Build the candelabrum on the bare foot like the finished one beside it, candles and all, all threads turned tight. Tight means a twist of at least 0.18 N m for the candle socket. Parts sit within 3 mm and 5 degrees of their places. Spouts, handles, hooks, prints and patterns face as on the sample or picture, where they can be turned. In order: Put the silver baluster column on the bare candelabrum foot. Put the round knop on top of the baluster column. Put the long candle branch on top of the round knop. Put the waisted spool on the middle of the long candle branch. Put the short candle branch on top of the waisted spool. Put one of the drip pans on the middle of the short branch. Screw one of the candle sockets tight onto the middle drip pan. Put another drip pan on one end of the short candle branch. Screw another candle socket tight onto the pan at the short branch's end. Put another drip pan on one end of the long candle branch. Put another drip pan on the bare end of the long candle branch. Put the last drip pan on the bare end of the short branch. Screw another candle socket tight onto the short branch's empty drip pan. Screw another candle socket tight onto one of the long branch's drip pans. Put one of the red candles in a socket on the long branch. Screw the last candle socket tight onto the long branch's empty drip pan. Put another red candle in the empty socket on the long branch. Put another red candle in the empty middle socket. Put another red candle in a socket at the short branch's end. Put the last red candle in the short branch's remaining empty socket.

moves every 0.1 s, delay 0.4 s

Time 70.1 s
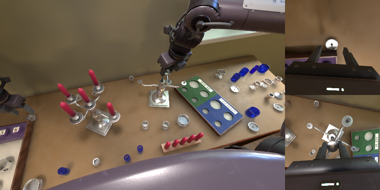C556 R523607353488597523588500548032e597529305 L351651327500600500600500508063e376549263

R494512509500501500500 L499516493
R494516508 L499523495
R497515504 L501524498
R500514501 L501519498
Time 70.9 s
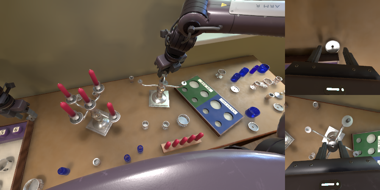C556 R520614356488597523588500547032e594531309 L351661325500600500600500508063e377555264

R501508499
R501504499
hold
hold
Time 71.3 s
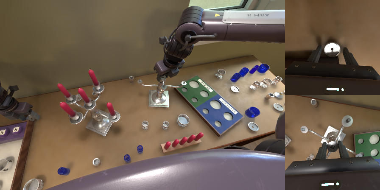C556 R520621356488597523588500547032e593534310 L351664325500600500600500508063e377556265

L501499499500500500492
hold
hold
hold
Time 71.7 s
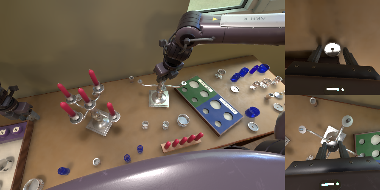C556 R520623356488597523588500547032e593534310 L351664325500600500600500508063e377556265

hold
L501499499500500500492
hold
L501499499500500500492
hold
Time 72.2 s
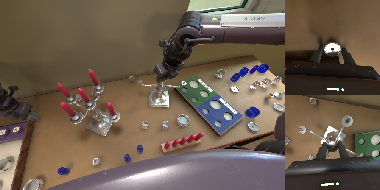C556 R520623356488597523588500547032e593534310 L351664325500600500600500508055e377556265

hold
hold
L501498499500500500492
hold
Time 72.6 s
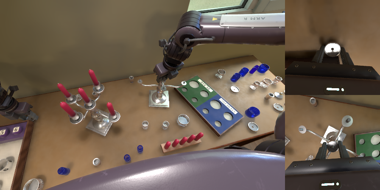C556 R520623356488597523588500547032e593534310 L351664325500600500600500508046e377556265

hold
hold
R501501499500500500513
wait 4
L501499499
R501495499 L501491499
R501486499 L501478499
R501480499500500500517e500490498 L503466499
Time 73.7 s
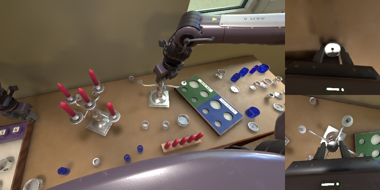C556 R520623356488597523588500547045e593534310 L351664325500600500600500508046e377556265

R502480498e499489498 L508460498
R501484499 L517455498500499500500
L528452499
L536450499
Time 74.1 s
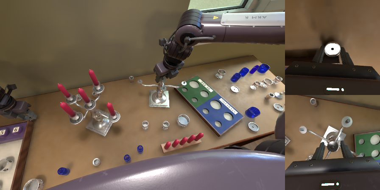C556 R520619356488597523588500547052e594532309 L351658325500600500600500508046e375551262

L540449499
L541449499499499500500e502476496
L541449499e506469500
L541450499e509467503
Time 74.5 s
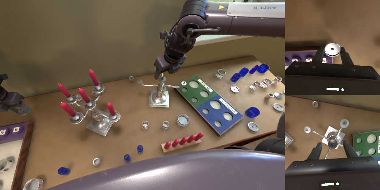C556 R520614356488597523588500547062e594530309 L360638325500600501600500509046e372542255

L542451498e513463504
L542452498e516461505
L542452499500499499500e521458505
L544453499e524459505
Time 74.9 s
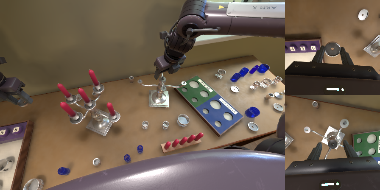C556 R520614356488597523588500547062e594530309 L377616325499600501600500509046e373530252

L545454498500499500500e527461505
L546457498e530463505
L547460499e529469506
L543468499e527474506
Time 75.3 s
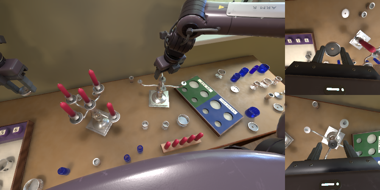C556 R520614356488597523588500547062e593530309 L395595325500600501599500510046e381512252

L535479498e522482506
L522490498e514492506
L509496499500499499500
hold
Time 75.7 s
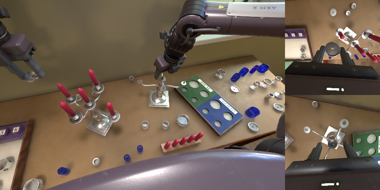C556 R520614356488597523588500547062e593530309 L415576324499600501599500511046e392498252

L499500499500500500500
hold
hold
hold
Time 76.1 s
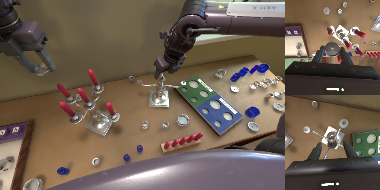C556 R520614356488597523588500547062e593530309 L423572324500600500599500512046e395495253

hold
L498500498
hold
hold
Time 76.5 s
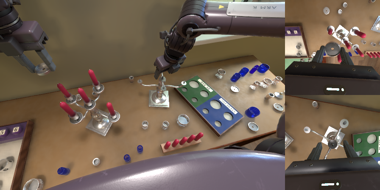C556 R520614356488597523588500547062e593530309 L423572324500600500599500512046e396495253

hold
hold
R500494498e499495501 L500494499e501495504
R500486498e499487501 L500486499e501487504
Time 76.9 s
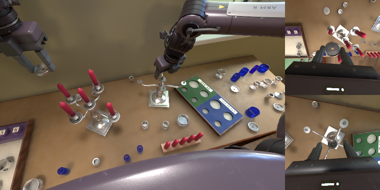C556 R520614356488597523588500547062e593530309 L423573324500600500599500512046e396496253

R500478499e499480501 L500479498e502480503
R500475499e499478501 L500475498e503478502
R500475499e499478501 L500475498e503478503
R500478499e498479501 L500479499e502480504
R500485499e498482502 L500485499e500483505
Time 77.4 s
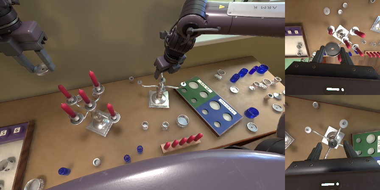C556 R520614356488597523588500547062e593529309 L423572324500600500599500512046e396494253

R500494499 Le500491504
hold
hold
hold
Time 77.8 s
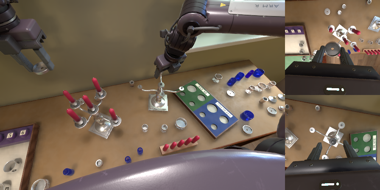C556 R520613356488597523588500547062e593529309 L422571324500600500599500512046e396494253

hold
B500499499
B501495490
B502488476
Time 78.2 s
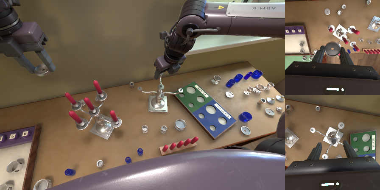C556 R520614356488597523588500547062e593530309 L422573324500600500599500512046e395496253

B503481460
B504475447
B504471438
B504468433
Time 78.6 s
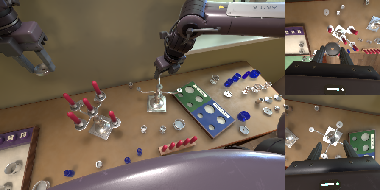C556 R521614357489597523588499547062e595530310 L423573324500600500599500512046e397496254

B504468431
B505469434
B504473440
B503477450
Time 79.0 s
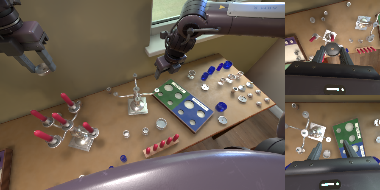C556 R521615356488597522588500547062e594530308 L423573324500600500599500512046e396495252

B502483463
B502491479
hold
hold
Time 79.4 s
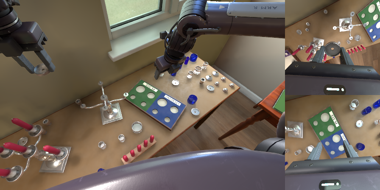C556 R520614356488597522588500547062e592530308 L422572323499600500599501512046e394495252

hold
hold
hold
hold
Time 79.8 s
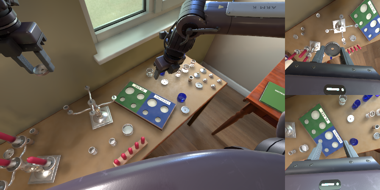C556 R519614356488597523588500547062e592530309 L422573324500600500599500512046e394496252

hold
hold
hold
hold
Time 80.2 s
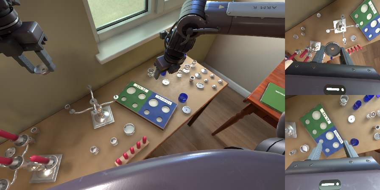C556 R520614356488597523588500547062e593530309 L423573324500600500599500512046e395496253

L504511499
L509525500
L514539502
L518549503500499499500
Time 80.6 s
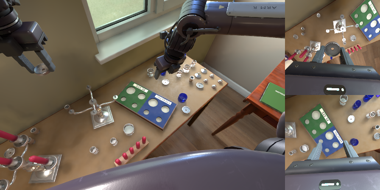C556 R520614356488597523588500547062e593530309 L423573324500600500599500512046e396496253

L520555503
L520557502501499500500e498528530
L519557502e501530531
L517554502
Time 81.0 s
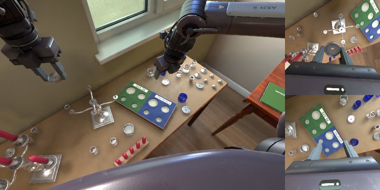C556 R520614356488597523588500547062e593530309 L428589325500600500599500512046e393502260

L512543501
L508530500500499500500
L504516499e500514509
hold
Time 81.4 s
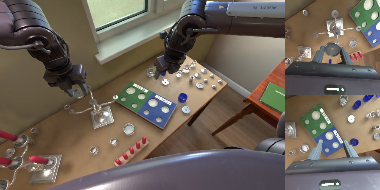C556 R520614356488597523588500547062e593530309 L437614326500600500599500513046e394514272

hold
hold
hold
hold
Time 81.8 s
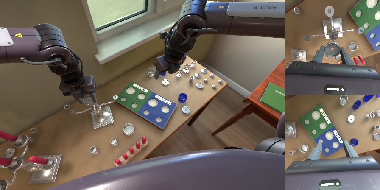C556 R520614356488597523588500547062e593530309 L439623327500600500599500514046e394519276

hold
L499499499
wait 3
L499506508
L498512517501500499500
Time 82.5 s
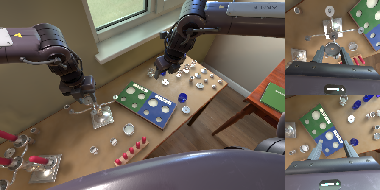C556 R520614356488597523588500547062e593530309 L439623327500600500599500514046e394519276

L499514515
L499513509
L499513503e501516508
L499512499e498518506
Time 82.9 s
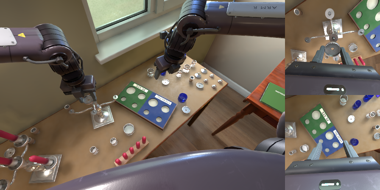C556 R520614356488597523588500547062e593530309 L438625331500600500599500514046e396521279

L500511498
L499510498
L500506499
hold
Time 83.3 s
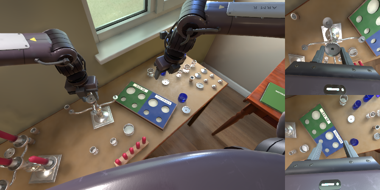C556 R520614356488597523588500547062e593530309 L438631333501600500599499514046e396527281

hold
hold
L500501499500500500513
hold
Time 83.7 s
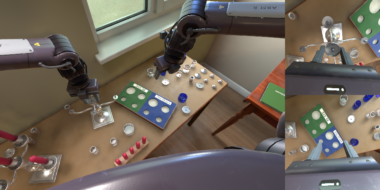C556 R520614356488597523588500547062e593530309 L438634334500600500599500514046e396529282

hold
hold
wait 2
L500492498
L500481498
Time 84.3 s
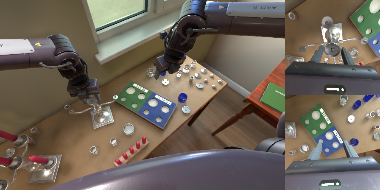C556 R520614356488597523588500547062e593530309 L438634333500600500599500514059e396529282

L491474501503494501492
L476472506507483502500
L461484510510476503500
L450505513511473504500
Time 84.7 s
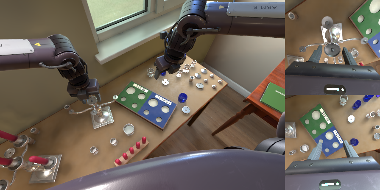C556 R520614356488597523588500547062e593530309 L438632333500600500599500514059e396527281

L447523513511472506492e488515494
L448532513511471508492e490525499
L452536512510472509500e492538504
L456541509509472510500e499539509
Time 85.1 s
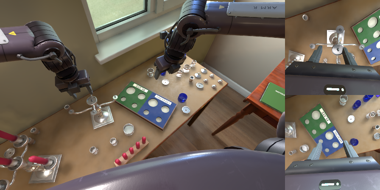C556 R520614356488597523588500547062e593530309 L426624337495599511592500540051e387526274

L460544507508472511500e511532517
L464545506507473511500
L471541504505476510500
L479534502504481508500
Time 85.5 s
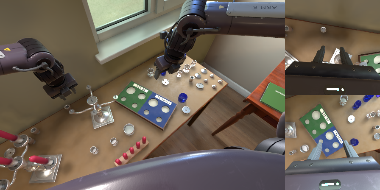C556 R520614356488597523588500547062e593530309 L404639343477595520566500575043e385540274

L488522501502488506500
L496509499501495503500
hold
hold
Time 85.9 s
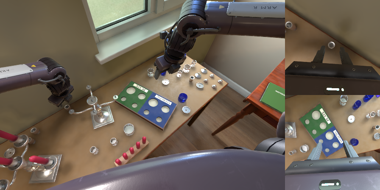C556 R520614356488597523588500547062e593530309 L389657346456589515533500595043e393553283

hold
L500509500
L500518500
L501523499
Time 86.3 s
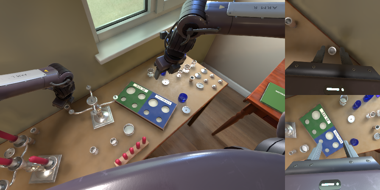C556 R520614356488597523588500547062e593530309 L387661346451586513525500597043e395555284

L501522499e509522503
L501518498e507520501
L500512499500500500500
L500506499
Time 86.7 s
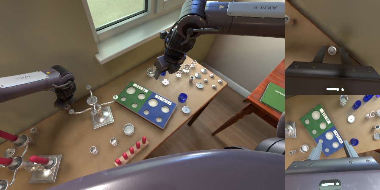C556 R520614356488597523588500547062e593530309 L387667346452587513525500597043e397559285

hold
hold
L500498499500500500492
hold
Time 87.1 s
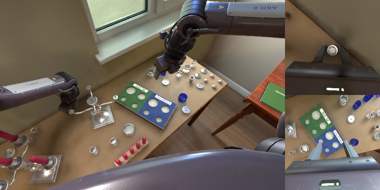C556 R520614356488597523588500547062e593530309 L387674346451587513525500597043e399565285

L500499499
hold
hold
L500499499500500500492
hold
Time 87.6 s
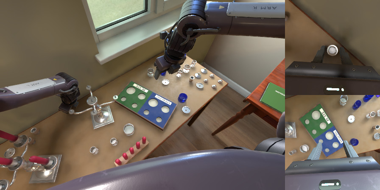C556 R520614356488597523588500547062e593530309 L387674346451587512525500597043e399565285

L500499498500500500492
hold
hold
L500499499
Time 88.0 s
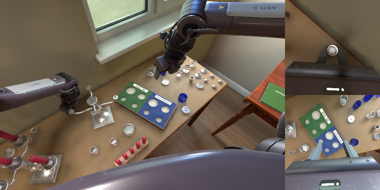C556 R520614356488597523588500547062e593530309 L387674346451587512525500597027e399565285

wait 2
R511506504500504500500 L500487499501500500490
R523514509500508500500 L501472499
R535522514500511500500 L508459497500499500500
R544527519500514500500 L517451495499498500500
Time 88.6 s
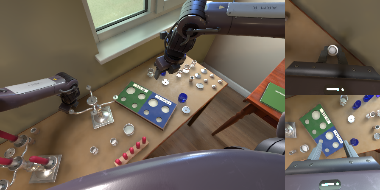C556 R520614356488597523588500547062e593530309 L387674346451587512525500597026e399565285

R548529521500516500500 L524445494499497500500
R550530522501516500500 L528444493500497500500e504468506
R549530522501516500500 L532446492500497500500e514458510
R550530522501517500500 L535448491499497500500e524450512
